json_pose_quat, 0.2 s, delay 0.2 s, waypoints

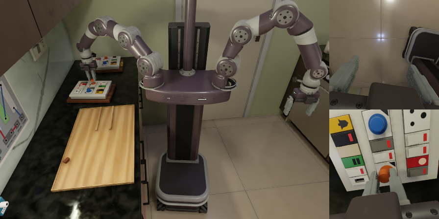R -191 -624 95, 1 1 -100, 4 -100 -1, 22. L 178 525 138, 0 0 -100, 0 -100 0, 94. Base. Camera 1007 -50 770, -79 -6 -61, -6 100 -2
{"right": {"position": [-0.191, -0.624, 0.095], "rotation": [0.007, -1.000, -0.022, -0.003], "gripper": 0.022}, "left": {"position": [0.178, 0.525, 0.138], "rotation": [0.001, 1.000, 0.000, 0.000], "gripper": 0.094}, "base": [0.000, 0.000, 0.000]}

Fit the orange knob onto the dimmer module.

{"right": {"position": [-0.201, -0.629, 0.089], "rotation": [0.004, -1.000, -0.023, -0.001], "gripper": 0.000}}
